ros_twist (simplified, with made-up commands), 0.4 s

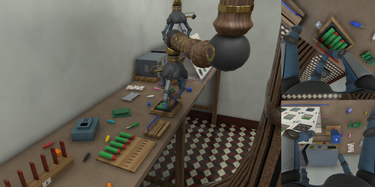R 517 -542 281, 0 0 -100, 71 71 0, 121, tips 0 -70 179, 146 0 158, 0 70 179, -146 0 158. L 377 -108 79, 0 1 -100, 100 0 0, 0, tips 0 9 179, 116 0 177, 0 -8 179, -117 0 177. Base. Camera 35 820 513, 46 -80 -39, -88 -47 -5

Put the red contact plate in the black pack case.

right_twist: {linear: {x: 0.000, y: 0.000, z: 0.000}, angular: {x: 0.00, y: 0.00, z: 0.00}}
right_gripper: {position: 0.121}
right_thumb: {thumb_x: 0.000, thumb_y: 0.000, thumb_z: 0.000}
right_index: {index_x: 0.000, index_y: 0.000, index_z: 0.000}
right_middle: {middle_x: 0.000, middle_y: 0.000, middle_z: 0.000}
right_ring: {ring_x: 0.000, ring_y: 0.000, ring_z: 0.000}
left_twist: {linear: {x: 0.002, y: -0.001, z: -0.012}, angular: {x: -0.02, y: 0.01, z: -0.02}}
left_gripper: {position: 0.000}
left_thumb: {thumb_x: 0.000, thumb_y: 0.000, thumb_z: 0.000}
left_index: {index_x: 0.000, index_y: 0.000, index_z: 0.000}
left_middle: {middle_x: 0.000, middle_y: 0.000, middle_z: 0.000}
left_ring: {ring_x: 0.000, ring_y: 0.000, ring_z: 0.000}
cmd_vel: {linear: {x: 0.000, y: 0.000}, angular: {z: 0.000}}
